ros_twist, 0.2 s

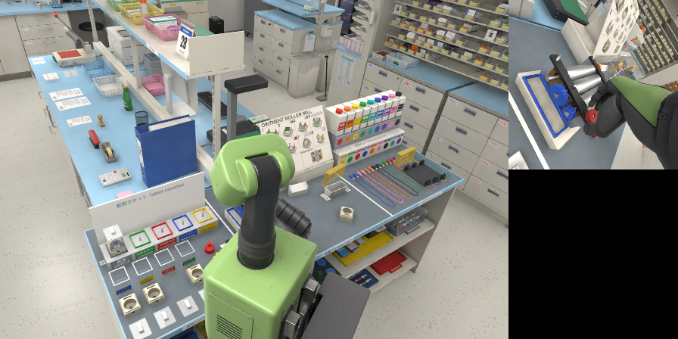R 398 -634 138, -24 0 -97, -3 -100 0, 36, tips 15 21 124, 24 72 125, 6 73 125, -10 41 66. Base. Camera -155 406 1209, 39 -71 -58, -86 -51 5

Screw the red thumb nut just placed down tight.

twist: {linear: {x: 0.000, y: 0.000, z: 0.000}, angular: {x: 0.00, y: 0.00, z: 0.00}}
gripper: {position: 0.021}
thumb: {thumb_x: -0.001, thumb_y: 0.055, thumb_z: 0.000}
index: {index_x: 0.000, index_y: -0.057, index_z: 0.000}
middle: {middle_x: 0.001, middle_y: -0.058, middle_z: 0.001}
ring: {ring_x: 0.000, ring_y: 0.000, ring_z: 0.000}
cmd_vel: {linear: {x: 0.000, y: 0.000}, angular: {z: 0.00}}
